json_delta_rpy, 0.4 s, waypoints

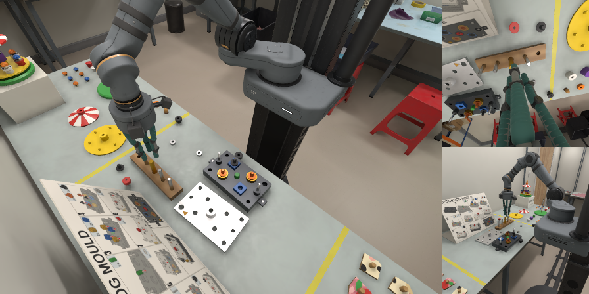R 524 -136 110, -1 0 -100, 49 -87 -1, 25. Base. Camera 694 293 657, -48 -41 -78, -67 74 3

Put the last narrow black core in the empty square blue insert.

{"arm": {"position": {"x": 59.3, "y": -80.3, "z": -14.8}, "rotation": {"roll": -0.4, "pitch": -0.5, "yaw": 0.0}}}
